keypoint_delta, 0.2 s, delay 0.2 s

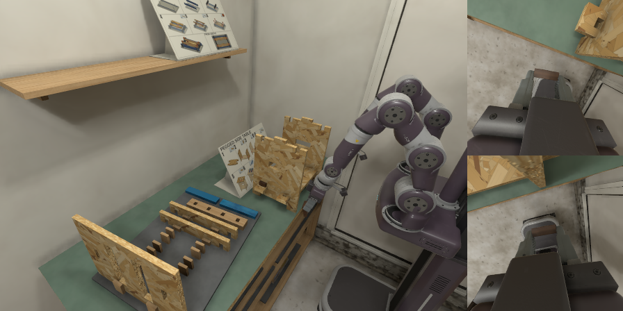R 557 726 1059, -11 99 9, 66 0 75, 39. L 320 717 767, -23 97 12, 46 0 89, 39. Base. Camera 1678, 0 52 85, 100 0 0

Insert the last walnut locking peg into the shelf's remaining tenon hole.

R559495574492497529486496507 L492507492433465529439464548 B500500500
